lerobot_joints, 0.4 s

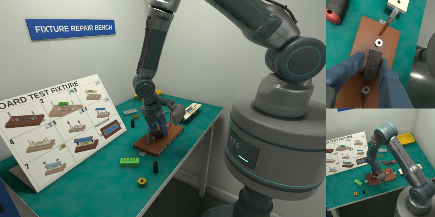R joints 27 48 115 -26 35 -43, 364 -242 42, -35 -10 -93, -61 78 15, 41. Torso joints 258. Base. Camera 589 408 483, -29 -85 -43, -95 32 0
{"j1.pos": 27.3, "j2.pos": 48.5, "j3.pos": 115.4, "j4.pos": -25.7, "j5.pos": 34.9, "j6.pos": -43.1, "grip.pos": 46, "t1.pos": 257.6, "forward.pos": 0.0, "left.pos": 0.0, "turn_left.pos": 0.0}

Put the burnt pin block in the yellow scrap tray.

{"j1.pos": 27.3, "j2.pos": 48.8, "j3.pos": 115.2, "j4.pos": -25.8, "j5.pos": 34.8, "j6.pos": -42.8, "grip.pos": 29, "t1.pos": 257.6, "forward.pos": -0.1, "left.pos": -0.1, "turn_left.pos": 0.0}
